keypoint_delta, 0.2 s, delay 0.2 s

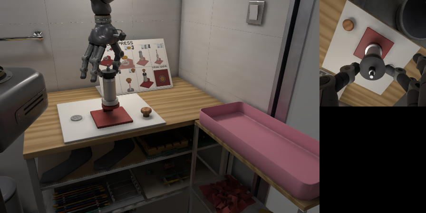R -201 269 969, 2 100 3, -62 4 -78, 51, tips 0 -39 176, 30 95 176, 0 35 177, -30 95 176. Base. Camera 497, 1 40 92, 100 -2 0

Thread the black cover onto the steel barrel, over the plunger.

R500512500495500485505499515t500520495i500500500m500471491r500501500 B500500500
